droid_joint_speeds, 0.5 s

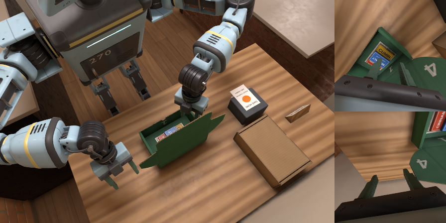R joints 119 48 -98 113 68 -74 68, 546 -210 956, 42 2 -91, -3 100 0, 70. L joints 122 33 -104 109 89 -71 9, 483 107 924, 10 -10 -99, 91 41 5, 46. Torso joints 425. Base. Camera 765 -144 1668, -42 23 -88, 57 82 -6

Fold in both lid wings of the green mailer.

[0.00, 0.00, 0.00, 0.00, 0.00, 0.00, 0.00, 0.36, 0.12, 0.62, -0.01, 0.35, -0.24, 0.12, 0.93, 0.91, -0.001, 0.000, 0.000, 0.000]
